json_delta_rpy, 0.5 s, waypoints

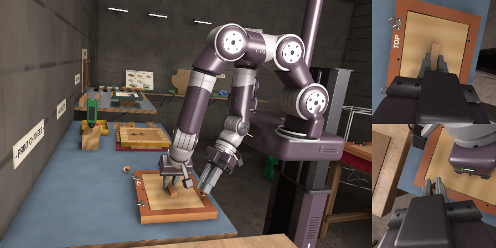R 324 156 946, 50 28 -82, 50 -86 1, 13. L 410 64 922, 1 -53 -85, -100 -2 0, 19. Base. Camera 596 851 1310, -26 -94 -22, -96 25 10

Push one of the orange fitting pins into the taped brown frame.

{"right": {"position": {"x": -0.7, "y": 0.5, "z": -12.3}, "grip": 0.00}, "left": {"position": {"x": -0.9, "y": 0.0, "z": -3.7}, "rotation": {"roll": 0.2, "pitch": 0.1, "yaw": -0.1}, "grip": 0.00}, "base": {"forward": 0.0, "left": -0.1, "turn_left": 0.0}}
